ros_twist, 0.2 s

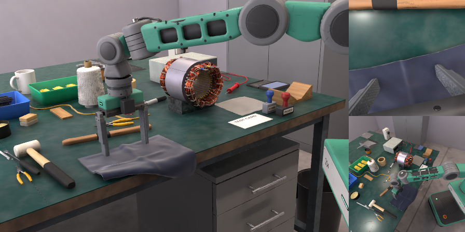R 685 -133 782, -1 0 -100, -71 -70 1, 109. Camera 382 785 1194, 17 -93 -33, -99 -16 -5

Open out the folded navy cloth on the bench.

twist: {linear: {x: -0.003, y: -0.003, z: -0.011}, angular: {x: 0.00, y: 0.00, z: 0.00}}
gripper: {position: 0.109}
